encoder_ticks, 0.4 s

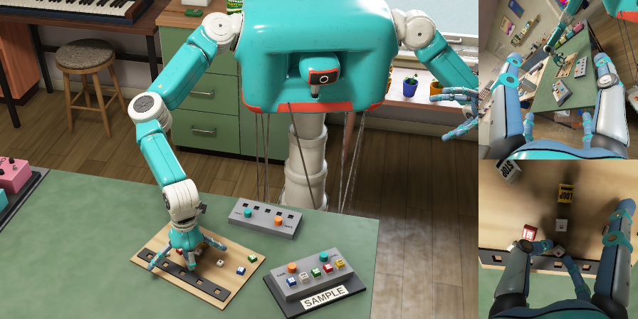R joints 55 47 -54 65 71 -83 6, 551 -357 26, 0 0 -100, 95 32 0, 25, tips 0 -20 123, 94 0 111, 0 19 123, -96 0 108. L joints 14 42 22 115 -61 88 -130, 369 284 322, 15 -97 -21, -99 -16 3, 126, tips 0 73 123, 73 0 123, 0 -73 123, -73 0 123. Torso joints 466. Base. Camera 1543 -213 1125, -79 -1 -62, 1 100 -2
2673,2581,1435,2790,2858,1108,2116,25,0,-20,123,94,0,111,0,19,123,-96,0,108,2211,2527,2303,3361,1356,3044,567,126,0,73,123,73,0,123,0,-73,123,-73,0,123,466,0,0,2048

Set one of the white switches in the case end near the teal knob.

2673,2581,1435,2790,2858,1109,2116,17,0,-16,123,96,0,109,0,15,123,-97,0,109,2211,2526,2303,3361,1356,3044,567,126,0,73,123,73,0,123,0,-73,123,-73,0,123,466,0,0,2048
